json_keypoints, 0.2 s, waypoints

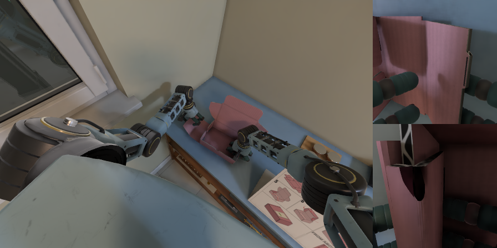R 479 -77 -8, 0 -11 -99, 10 99 -11, 3, tips 19 -7 107, 19 12 105, -19 12 105, -19 -7 106. L 508 221 44, -2 -28 -96, 9 96 -28, 28, tips 19 22 109, 19 -22 109, -19 -22 109, -19 22 109. Base. Head 30 58. Camera 106 35 737, 46 26 -85, 50 -87 0
{"right": {"points": [479.1, -63.9, 111.8, 477.9, -87.9, -6.3, 480.1, -65.3, -8.7], "thumb": [18.6, -7.5, 106.9], "index": [18.6, 11.6, 105.1], "middle": [-18.6, 11.8, 105.4], "ring": [-18.6, -7.5, 106.1]}, "left": {"points": [510.2, 253.6, 159.6, 509.8, 243.6, 37.6, 505.3, 197.5, 50.9], "thumb": [18.6, 22.3, 109.2], "index": [18.6, -22.0, 109.1], "middle": [-18.6, -22.4, 108.9], "ring": [-18.6, 22.3, 108.8]}, "base": [0.0, 0.0, 0.000], "head": [0.525, 1.014]}

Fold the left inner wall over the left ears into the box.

{"right": {"points": [478.6, -64.8, 99.9, 476.2, -87.6, -18.3, 477.9, -67.8, -20.5], "thumb": [18.6, 0.8, 101.6], "index": [18.6, 1.4, 98.1], "middle": [-18.6, 1.5, 98.4], "ring": [-18.6, 4.6, 97.6]}, "left": {"points": [516.5, 265.4, 177.9, 512.9, 225.9, 62.0, 508.6, 184.2, 86.5], "thumb": [18.6, 22.1, 109.1], "index": [18.6, -22.3, 109.2], "middle": [-18.6, -22.6, 110.0], "ring": [-18.6, 22.6, 109.0]}, "base": [0.1, 0.1, -0.001]}
